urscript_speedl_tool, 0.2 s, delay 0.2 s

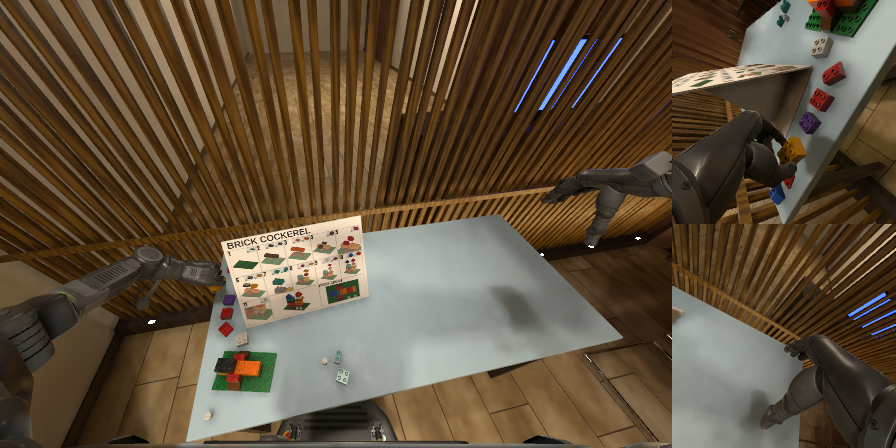R 469 315 323, 0 100 0, 0 0 100, 96, tips 15 -12 123, 21 106 124, 4 106 125, -13 107 122, -28 104 102. L -412 696 395, 2 92 39, -99 -2 12, 14, tips 15 -26 124, 16 -67 126, 7 -44 66, -10 -40 58, -21 -40 53. Base. Head 0 46. Camera 759, 0 72 69, 100 0 0

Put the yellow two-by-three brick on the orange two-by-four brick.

speedl(in_tool([0.001, -0.002, -0.001, 0.00, 0.00, 0.00]), a=5) # right
rq_move(0) # right
set_thumb([0.000, 0.000, 0.000]) # right
set_index([0.000, 0.000, 0.000]) # right
set_middle([0.000, 0.000, 0.000]) # right
set_ring([0.000, 0.000, 0.000]) # right
set_little([0.000, 0.000, 0.000]) # right
speedl(in_tool([0.193, -0.109, -0.147, 0.29, 0.07, 1.06]), a=5) # left
rq_move(255) # left
set_thumb([0.000, 0.007, 0.001]) # left
set_index([0.002, -0.011, 0.002]) # left
set_middle([0.000, 0.000, -0.005]) # left
set_ring([-0.005, -0.004, -0.002]) # left
set_little([-0.002, -0.004, -0.005]) # left
set_base([0.000, 0.000, 0.00])
set_head([0.00, 0.00])
